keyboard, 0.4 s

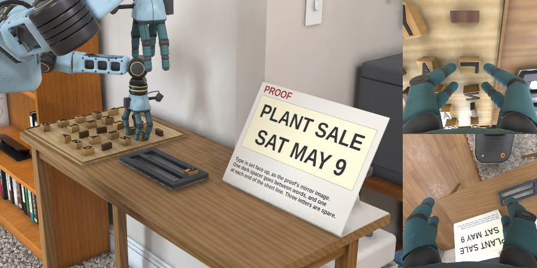R -112 310 1336, 0 100 0, -30 0 95, 112, tips 19 -66 131, 19 66 131, -19 66 131, -19 -66 131. L -210 700 1938, -6 100 -4, 56 0 -83, 44, tips 19 30 131, 19 -30 131, -19 -29 131, -19 29 131. Base. Camera 736, 0 34 94, 100 0 0

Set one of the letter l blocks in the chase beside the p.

L> x15 thumb 0 -8 0 index 0 8 0 middle 0 7 1 ring 0 -7 1
